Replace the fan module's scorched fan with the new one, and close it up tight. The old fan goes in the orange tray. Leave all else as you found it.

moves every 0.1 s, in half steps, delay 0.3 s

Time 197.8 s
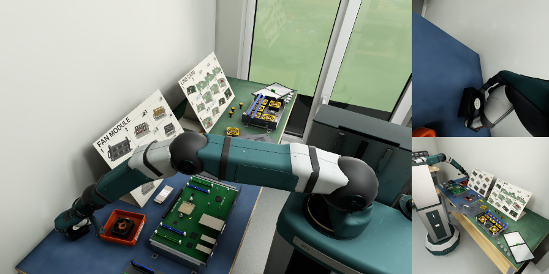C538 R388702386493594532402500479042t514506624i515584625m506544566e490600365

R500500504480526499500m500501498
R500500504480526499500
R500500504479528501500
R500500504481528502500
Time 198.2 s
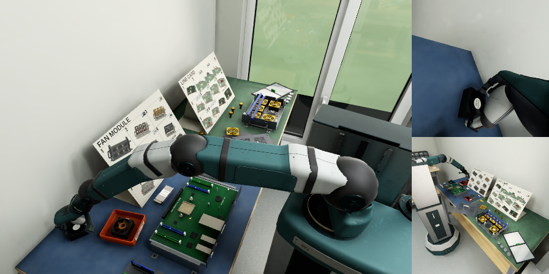C538 R388702386499599517400500499042t515507624i515584625m506544564e490602366

R500500504481526502500
R502500505480526504500t501512500i500489500
R503500504482528505500
R503500504481528506500
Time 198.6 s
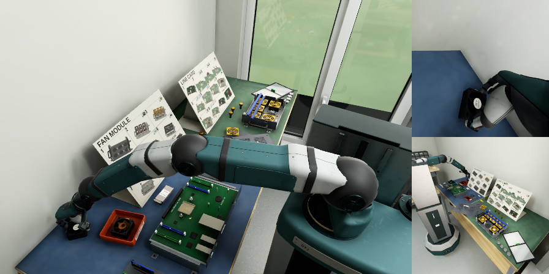C538 R388702386500600502402500519042t515507624i515583625m506545563e490603367

R503502504481526506500
R503502504481526506500
R503502504482526509500
R503502504482526509500
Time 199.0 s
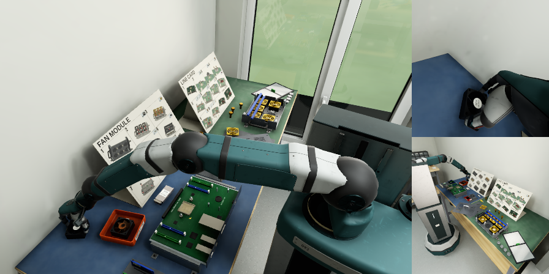C538 R388702386495599488408500539041t515508625i515584626m506545563e490602368

R505502504481526511500
R505502504483526512500
R505502503482524514500
R504502502482524514500
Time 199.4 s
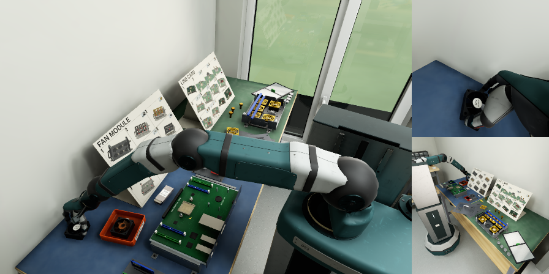C538 R388702387484596477418500557041t515508625i515584626m506545563e491599368

R504502502484522514500
R504502502486518515500
R504502500488514512500
R503502499492510507500
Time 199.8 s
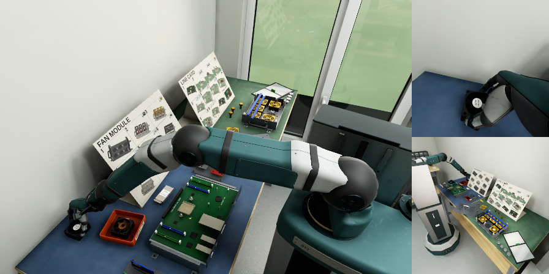C538 R388702387469590469429500570041t515508625i515583626m506545563e491598369

hold
hold
hold
Rt501505500i501494500
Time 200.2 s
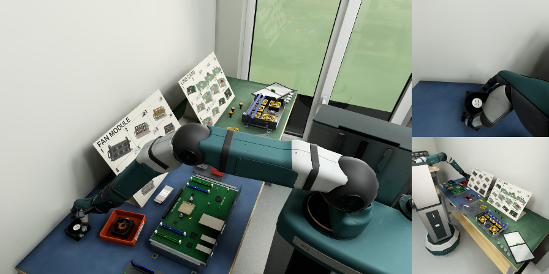C538 R388702387461585466435500576041t515508625i515583626m506545563e491597369

Rt499500500i500500501
Rt500498500i500502500
Rt500497500i500503500
Rt500497500
hold
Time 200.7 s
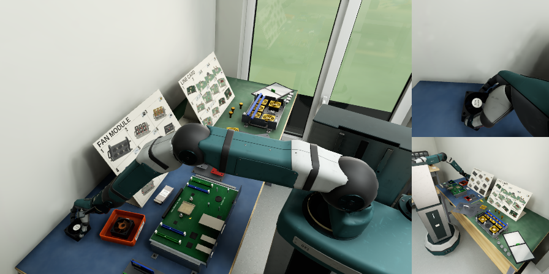C538 R388702387461585466435500576043t515507625i515585626m506545563e491597369

R500488500501498498500t500497500i500506500m500499504
R500466500504496497500t500497500m500498507
R498460499508492493500m500499509
R496474498513484486500
R495490497517478484500m500501505
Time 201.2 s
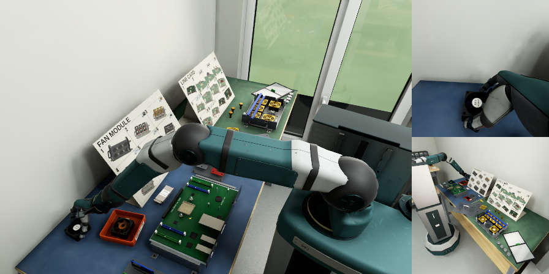C538 R388700387462586466434500575048t515504625i515590626m506544565e491594369

R495496497519474483500
R495498497519472483500
R496498498520472485500
R497498496520472487500
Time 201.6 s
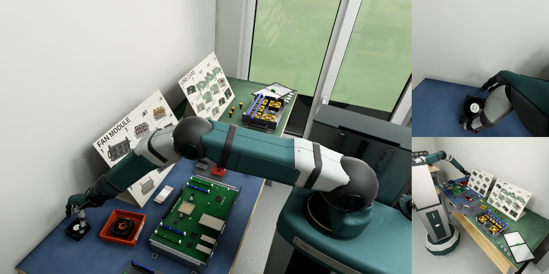C538 R388696387475592472424500566051t515502625i515592626m506543573e491593369

R497498496519472489500
R497498496520470490500
R497498496520470492500
R497500496520470492500
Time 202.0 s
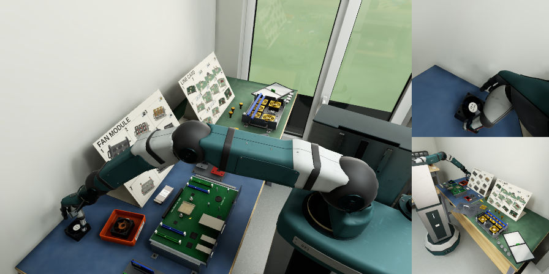C538 R388696387490598483412500548051t515502625i515592626m506544574e491596368

R500500496521470493500
R498500495522470495500
R498500495521470497500
R501500494521470497500
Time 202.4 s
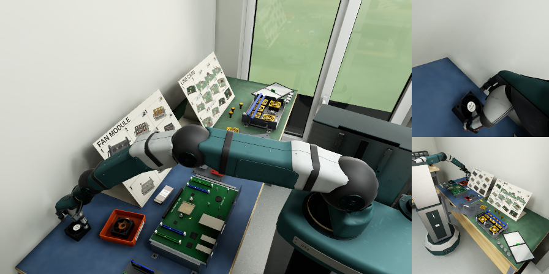C538 R388696387499600497404500526051t515502625i515592626m506544574e490597367

R501500494522470500500
R502500496521470502500
R502500496523470502500
R502500496523470502500
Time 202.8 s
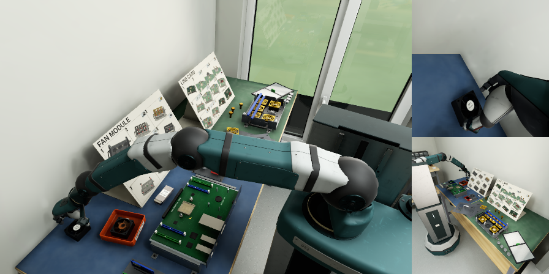C538 R388696386500599514400500503051t515502625i515592626m506544574e490597366

R503502495523472502500
R503502495524474505500
R504502497523474507500
R504502497521478508500
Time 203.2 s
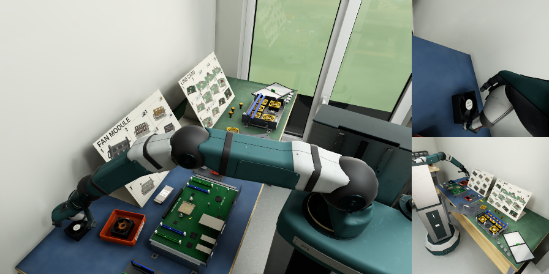C538 R388696386494595531402500480051t515502625i515592626m506544574e490595364

R502500496517484506500
R501500498509490504500
R502500501504496502500
R502500501
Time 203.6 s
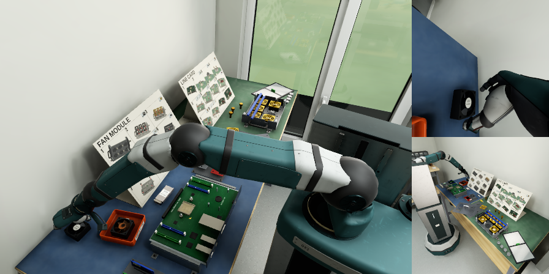C538 R388696386482588544407500463051t515502625i515592626m506544574e490593363

R500500500
hold
R500500500496504500500
R500500500492508498500
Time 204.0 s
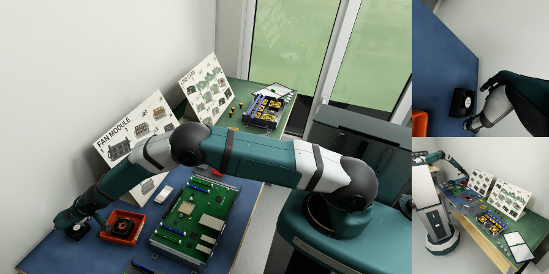C538 R388696386480586546408500461051t515502625i515592626m506544574e490592363

R499500502487514498500
R499502502480520499500
R499502502477524498500
R496502503477524498500
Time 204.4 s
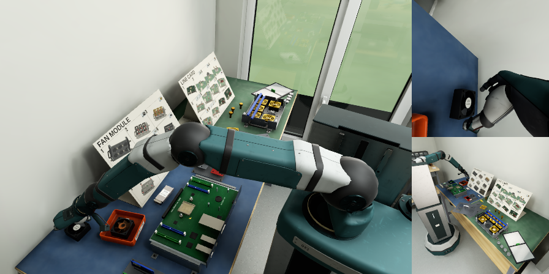C538 R388696386483589542406498466051t515502625i515592626m506544574e490593364

R498504504477526498500
R499504502477526498500
R499502502477526498500
R498502504479526498500
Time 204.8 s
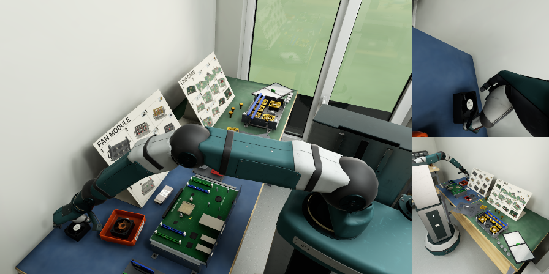C538 R388697386492596528401496485051t515502625i515592626m506544574e490595365

R498502504479526498500
R501504503479526498500
R499504502480526499500
R499504502483522498500
